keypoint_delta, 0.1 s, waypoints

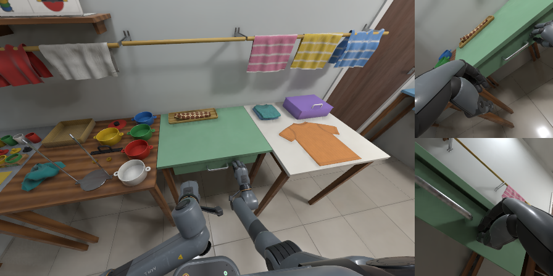R 161 712 489, -17 36 92, -6 -93 36, 3, tips 17 37 123, 24 57 124, 6 56 125, -13 41 67. L -56 590 245, -2 99 11, 18 11 -98, 29, tips 17 -24 123, 26 -70 125, 6 -70 124, -13 -40 67. Base. Head -6 45. Camera 1414, 0 70 71, 100 0 0

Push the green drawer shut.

R500501500500505498500496502t500500500i500503501m500500500r500500500 L500500500501501497499499506t500503500i500497500m500497500r500500500 B500500500 E500503
